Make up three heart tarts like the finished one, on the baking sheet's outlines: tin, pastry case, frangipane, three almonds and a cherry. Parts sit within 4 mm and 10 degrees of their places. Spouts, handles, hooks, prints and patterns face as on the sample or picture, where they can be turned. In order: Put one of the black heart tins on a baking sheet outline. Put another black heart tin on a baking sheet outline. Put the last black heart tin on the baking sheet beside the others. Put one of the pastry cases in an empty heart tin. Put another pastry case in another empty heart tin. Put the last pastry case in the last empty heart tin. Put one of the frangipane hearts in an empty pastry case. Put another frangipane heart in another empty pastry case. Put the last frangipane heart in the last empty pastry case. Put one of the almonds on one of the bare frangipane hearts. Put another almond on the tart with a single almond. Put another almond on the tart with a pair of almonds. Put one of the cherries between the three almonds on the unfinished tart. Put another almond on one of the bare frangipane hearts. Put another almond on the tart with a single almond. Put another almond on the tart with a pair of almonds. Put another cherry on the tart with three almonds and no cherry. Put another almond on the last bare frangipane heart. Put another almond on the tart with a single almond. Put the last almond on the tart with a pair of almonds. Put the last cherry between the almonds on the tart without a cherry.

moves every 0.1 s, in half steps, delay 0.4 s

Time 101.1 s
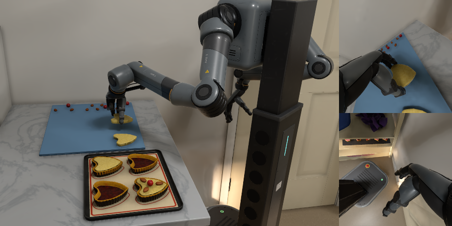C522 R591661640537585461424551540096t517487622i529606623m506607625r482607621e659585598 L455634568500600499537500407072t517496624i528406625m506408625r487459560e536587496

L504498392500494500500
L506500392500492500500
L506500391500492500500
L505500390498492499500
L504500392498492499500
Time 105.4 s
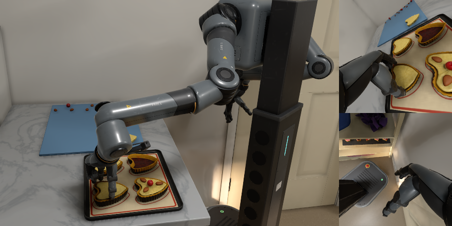C522 R591661640537585462424551540096t517487622i529606623m506607625r482607621e659585598 L460642458500600500558500418080t516500624i528401625m506405624r487459560e540574486

hold
hold
hold
L500490500t501502500i500497500m500498500
L501478503
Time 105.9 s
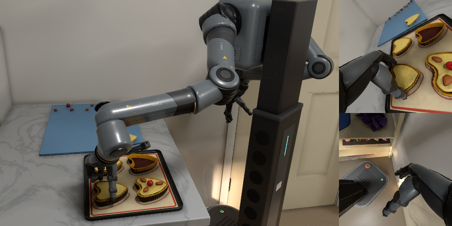C522 R591661640537585462424551540096t517487622i529606623m506607625r482607621e659585598 L460642458500600500558500418088t516506624i528402625m506401624r487460566e540574486

L501462516
L502456534500502500500
L503466565500508500500
L504482592500514500500e541498501
L503494607500520500500
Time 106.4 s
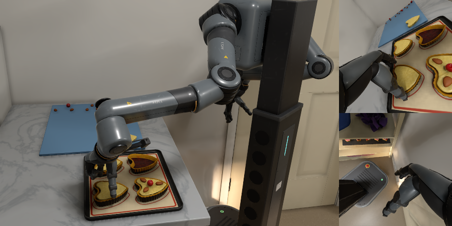C522 R591661640537585462424551540096t517487622i529606623m506607625r482607621e659585598 L460637459500600500558500418092t517508623i529399624m506399624r487460567e542573486

L504498612502528501500
L504500610503534499500
L504500610501538498500
L503500609500538500500
L503500609502540501500
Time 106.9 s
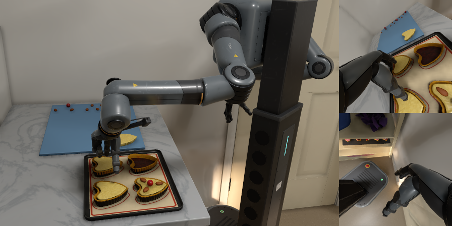C522 R591661640537585462424551540096t517487622i529606623m506607625r482607621e659585598 L461632483500600499544499410092t517508623i529399624m506399624r487460567e552573486

L504502610503540499500
L504502610501538498500
L503504609501538498500
L502506605503536499500e455506501
L504510592502528501500
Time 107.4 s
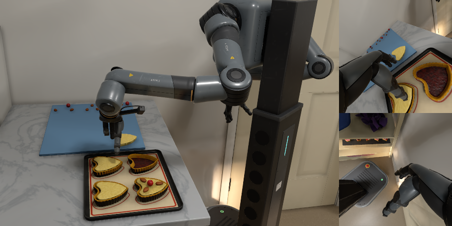C522 R591661640537585462424551540096t517487622i529606623m506607625r482607621e659585598 L462632512500600499510500400092t517508623i529399624m506399624r487460567e548575487

L503514574502522501500
L502516547500516500500
L502516525500510500500
L500510509
hold
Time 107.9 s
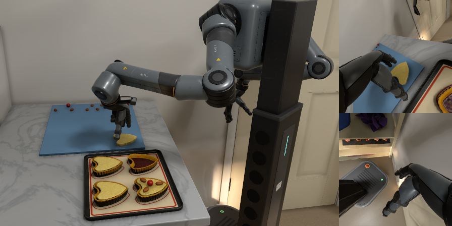C522 R591661640537585462424551540096t517487622i529606623m506607625r482607621e660586598 L462634537500600500482500402092t517508623i529399624m506399624r487460567e539576487

hold
hold
hold
L500508500
L500518500
L500530500
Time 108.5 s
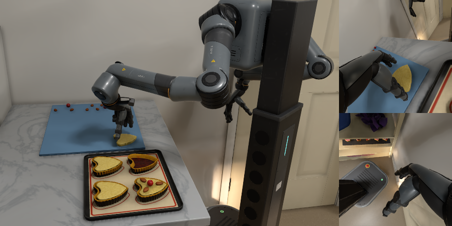C522 R591661640537585462424551540096t517487622i529606623m506607625r482607621e660586598 L463637541500600500476500403092t517508623i529399624m506399624r487460567e536578489

L500536500
L502528501
L500518500
L500508500
hold
hold
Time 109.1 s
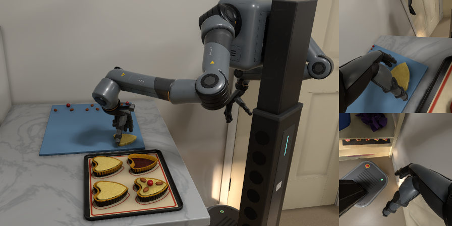C522 R591661640537585462424551540096t517487622i529606623m506607625r482607621e660586598 L463643541500600500476500403092t517508623i529399624m506399624r487460567e535580490

Lt500495500i499506500m500505500
hold
Lt500495500i499505500m500505500
Lt500496500i499505500m500505500
Lt500498500i500502500m500505500
Lt500501500m500505500
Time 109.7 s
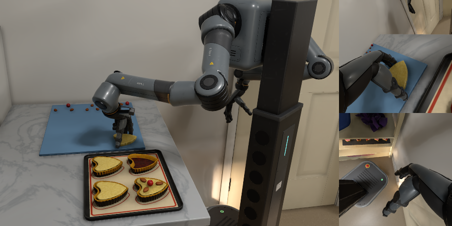C522 R591661640537585462424551540096t517487622i529606623m506607625r482607621e660586598 L463645541500600500476500403086t517505624i528403625m506401624r487460567e535580490

Lt500499500i500501500m500501500
Lt500494501i500503501m500501500r500500499
Lt500492501i500504501m500501500r500500497
hold
Lm500502500r500500497
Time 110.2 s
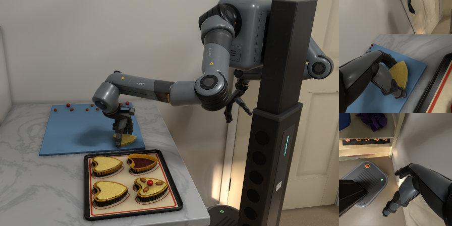C522 R591661640537585462424551540096t517487622i529606623m506607625r482607621e660586598 L463645541500600500476500403080t517504623i528406624m506408624r487460567e535580490

Lr500500497
Lr500500497
hold
Lm500502500r500499498
L500494500
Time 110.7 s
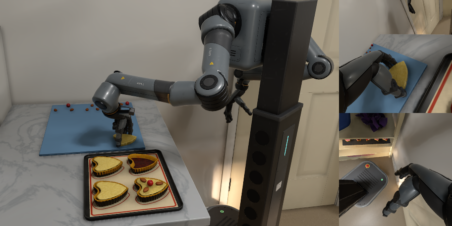C522 R591661640537585462424551540096t517487622i529606623m506607625r482607621e660586598 L463645541500600500476500403077t517501624i528407625m506408624r487460563e535580490

L500484500
L502466496
L504446491
L514438469500502500500
L531448437
L542468414501504498500
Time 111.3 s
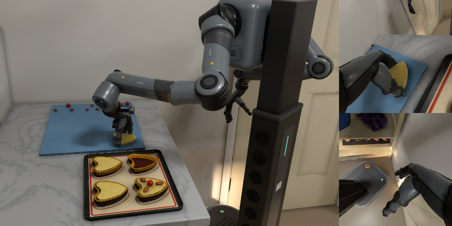C522 R591661640537585462424551540096t517487622i529606623m506607625r482607621e660586598 L463643541500600500476500403075t517500624i528407625m506408625r487459560e536579490

L545484402501506498500
L546496400500506500500
L546504400500506500500
L543510407498506499500
L536514422498506499500
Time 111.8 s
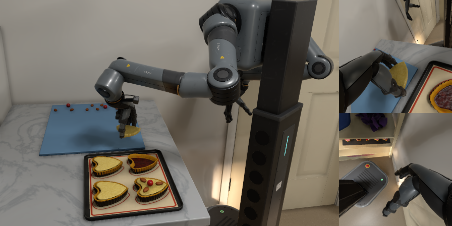C522 R591661640537585461424551540096t517487622i529606623m506607625r482607621e659586598 L470630527500600500474500404075t517499624i528408625m506408625r487459560e547572485

L526518444
L515520467501502498500
L506516487
L502508496498502499500
hold
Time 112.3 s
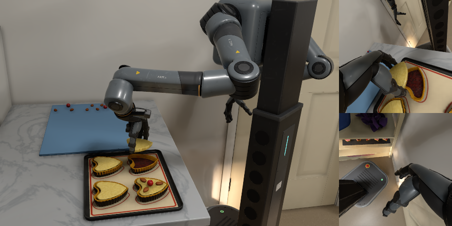C522 R591661640537585462424551540096t517487622i529606623m506607625r482607621e659586598 L480632504499600500469500405074t517499624i528408625m506409625r487459560e555568484

hold
hold
hold
L499508502
L499516502t501497500i500503500m500502500
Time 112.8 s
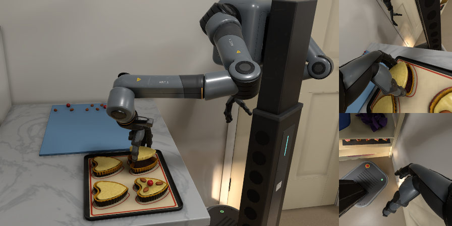C522 R591661640537585462424551540096t517487622i529606623m506607625r482607621e660586598 L482635500500600500467500405074t517499624i528408625m506409625r487459560e556568485

L499522502
L500526500
L502520501t500496500i500503500m500502500
L502512501e498498499
L500506500t500495501m500502500
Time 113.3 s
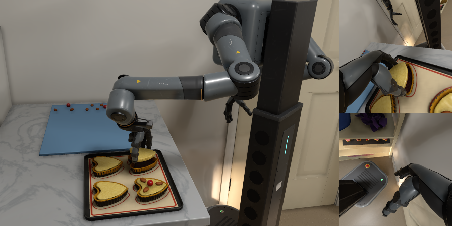C522 R591661640537585462424551540096t517487622i529606623m506607625r482607621e660586598 L482638500500600500467500405073t517499624i528409625m506409625r487459560e555569485

hold
hold
hold
Lt500496500
Lt500499500i500501500m500501500
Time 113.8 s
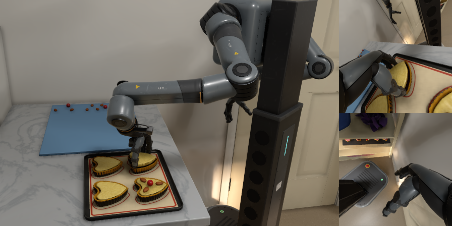C522 R591661640537585462424551540096t517487622i529606623m506607625r482607621e660586598 L482642500500600500467500405072t517499624i528409625m506410625r487459560e554570485

Lt500501500i500499500m500499500
Lt500502500i500498500m500498500
Lt500502500i500498500m500497500
Lt500503500i500497500m500497500
Lt500505500i501494500m500493500r500500501
Lt500503500r500501504
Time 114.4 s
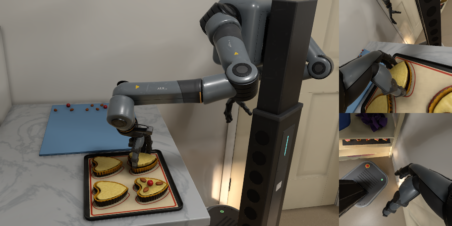C522 R591661640537585462424551540096t517487622i529606623m506607625r482607621e659586598 L482642500500600500467500405075t517500624i528408625m506409625r487459560e554570485

Lt500502500r500501505
Lr500501505
Lm500499500
Lr500500502
hold
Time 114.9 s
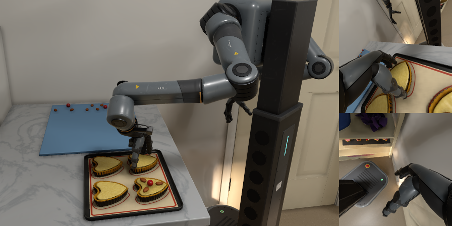C522 R591661640537585462424551540096t517487622i529606623m506607625r482607621e659586598 L482642500500600500467500405086t517505624i528402625m506402625r487460563e554570485

hold
L500492500
L500482500
L500470500
L501462503
L500466500
L500478500
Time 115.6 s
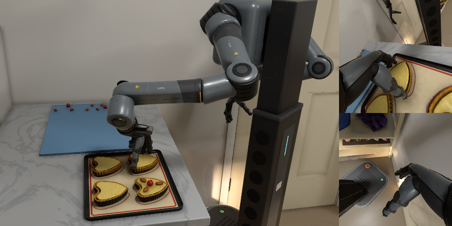C522 R591661640537585462424551540096t517487622i529606623m506607625r482607621e659586598 L482640500500600500467500405087t517505624i528401625m506401625r487460566e555569485

L500488500
hold
hold
hold
Lt500501500i500499500m500501500
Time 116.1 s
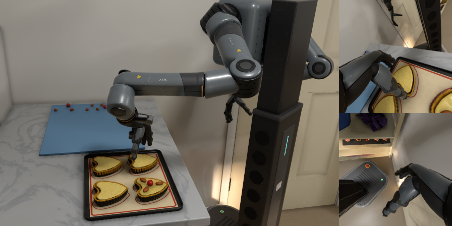C522 R591661640537585462424551540096t517487622i529606623m506607625r482607621e659586598 L482633500500600500467500405087t517505624i528401625m506401625r487460566e556567484

Lt500502499i500498500m500514498
Lt500504499i500496500m500541484
Lt500506498i500495499m500550462
Lt500506498i500496499m500536456
Lm500515472
hold
Lm500501494
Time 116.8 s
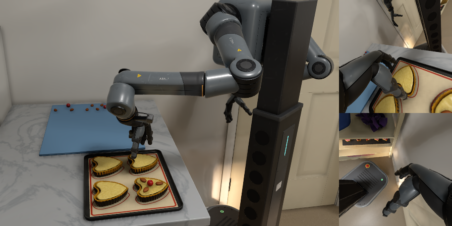C522 R591661640537585462424551540096t517487622i529606623m506607625r482607621e659586598 L482633500500600500467500405077t517508623i529398625m506431616r487460566e556567484

hold
Lm500500497
Lt500498501
L497500505500498500500t500487502i499506501
L492500516500494500500t500483499i499511501e501516507
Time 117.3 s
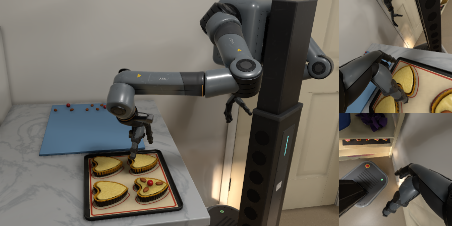C522 R591661640537585462424551540096t517487622i529606623m506607625r482607621e659586598 L482633500500600500467500405071t517513622i529395624m506456577r487460566e556567484

L484502535500488500500t500485497i499511501e502536519
L477502555500480500500t500489491i499512496e502540521
L467500575500470500500t500488486i499512490
L462500592500464500500t500489488i499512485
L458502602500462500500t500490493i499511488
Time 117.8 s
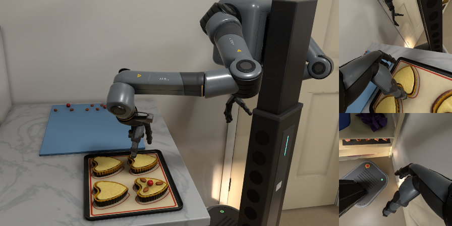C522 R591661640537585462424551540096t517487622i529606623m506607625r482607621e659586598 L481633502500600500469500405056t517502623i528401625m506456575r487460566e556568485

L457502603502460501500t500490498i499511494
L455502603501460503500t500495499i499510498
L455502603499462502500t500497500i499505500
L457502603500462500500i499505500
L457502603502460501500
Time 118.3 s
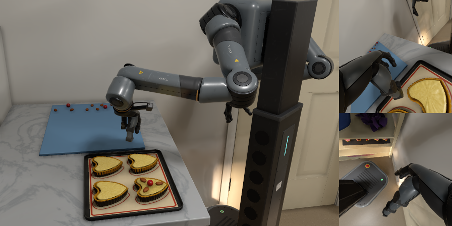C522 R591661640537585462424551540096t517487622i529606623m506607625r482607621e660586598 L471633525501600500500500400025t517481608i527424610m506456575r487460566e554579491

L455504603501460503500t500498500e466534526
L455504603499460502500t500497500e460538534
L457506603499460502500t500500499i500501500e457548551
L457506603499460502500t501498499i500504499m500500499r500500499e459554565
L457508603499460502500t500499500i500501500m500500499r500500501e457556575
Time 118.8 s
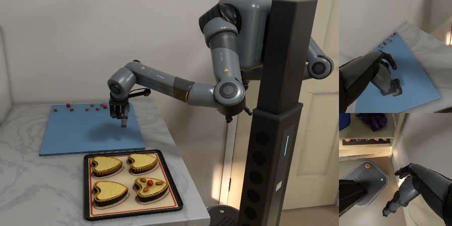C522 R591661640537585462424551540096t517487622i529606623m506607625r482607621e660586598 L460634550501600500533500406015t517477608i526433609m506456575r487460566e548587496

L455508603500460500500t500498500i500502499r500500501e456554585
L456510601500462500500i500498500m500500501e456548594
L457510603499462502500m500500501
L457512603497460501500
L458514602497460501500
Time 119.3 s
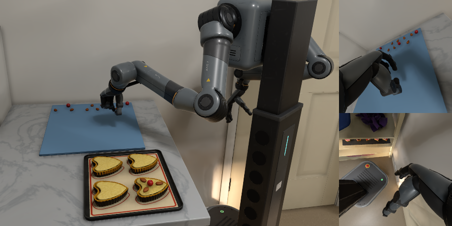C522 R591661640537585462424551540096t517487622i529606623m506607625r482607621e660586598 L448635577500600500565500424011t518474607i525436609m506456574r487460566e536599510

L458516602499460502500
L458518602499462502500e457502603
L461518594499466502500e452492586
L468518580497470501500e446484561
L476516557498478499500e455482541
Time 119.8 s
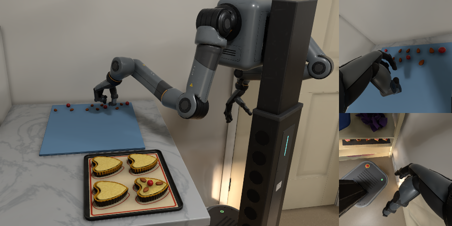C522 R591661640537585462424551540096t517487622i529606623m506607625r482607621e660586598 L435637608501600500590499456011t517473607i526434609m506456575r487460567e522610543

L482510534500486500500
L491506516501492503500
hold
L502502501500500500500
L500500500
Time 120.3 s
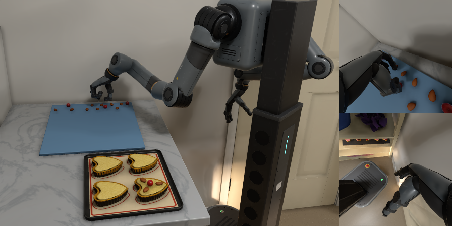C522 R591661640537585461424551540096t517487622i529606623m506607625r482607621e660586598 L427641628501600500598499480011t517473607i526434609m506456575r487460567e512607557

hold
hold
hold
L501508498
L501518498
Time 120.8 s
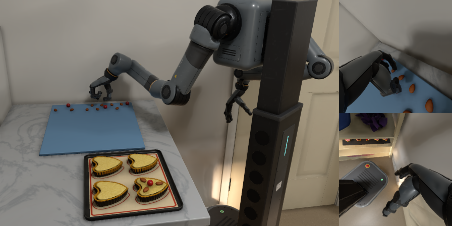C522 R591661640537585462424551540096t517487622i529606623m506607625r482607621e659586598 L425642630500600500599500484011t517473607i526434609m506456575r487460567e510606560

L501528498
L500532500
L500526500
L500518500
hold
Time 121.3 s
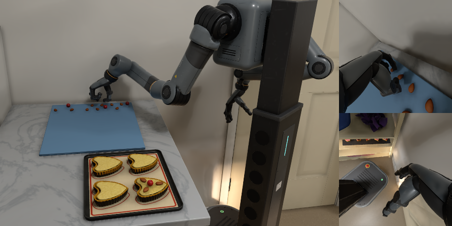C522 R591661640537585462424551540096t517487622i529606623m506607625r482607621e659586598 L425644630500600500599500483011t517473607i526434609m506456575r487460567e511606559

hold
Lt500498500i500502500
Lt500495500i500504500
hold
Li500504500
Li500504501
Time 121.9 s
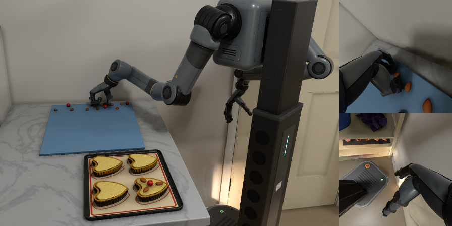C522 R591661640537585462424551540096t517487622i529606623m506607625r482607621e659586598 L425649630500600500599500483011t517473607i526434608m506456575r487460567e511607559

Li500504501
Lt500499500i500504500
Lt500497500i500505500
Lt500501500i500501500
Lt501498499i500502499m500500498r500500498
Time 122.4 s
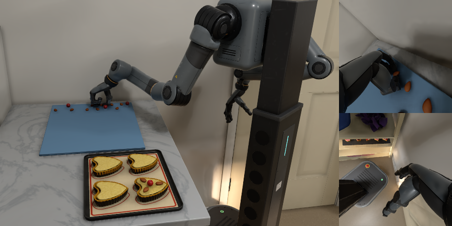C522 R591661640537585462424551540096t517487622i529606623m506607625r482607621e659586598 L425649630500600500599500483003t517468607i525440609m506456575r487460567e511607559

Lt501497498i500502498m500500497r500500497
Lt501495499i500503499m500500497
Lm500500497r500500497
Lm500500497r500500497
L500502500m500500497r500500497
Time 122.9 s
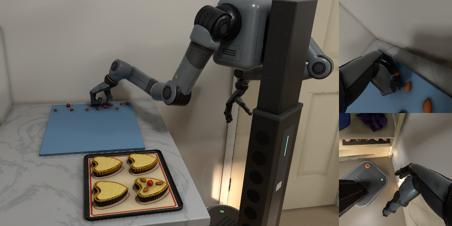C522 R591661640537585462424551540096t517487622i529606623m506607625r482607621e659586598 L425649630500600500599500483002t517468607i525443609m506456575r487460567e511607559

L500500500m500500497r500500497
L500492500
L501478498i500504498m500500497r500499498
L502454492500498500500
L504438478
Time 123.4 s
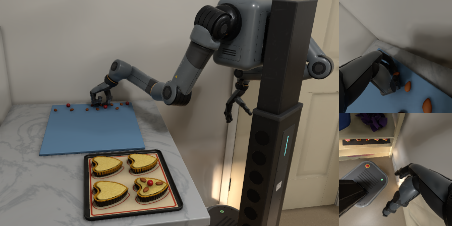C522 R591661640537585462424551540096t517487622i529606623m506607625r482607621e659586598 L426649630500600500599500483000t517466607i525443609m506456569r487460561e512607559

L508440444500494500500m500499499r500499499
L514456412500490500500
L518476394500484500500
L520490390498480499500e540510437
L521498388498476499500
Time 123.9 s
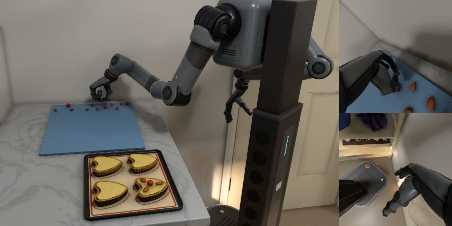C522 R591661640537585461424551540096t517487622i529606623m506607625r482607621e659586598 L426640628500600500599500484000t517466607i525443609m506456566r487459559e512607558

L520500390498472499500
L518500389500466500500
L519500388498462499500
L521500388498462499500
L520500390498462499500
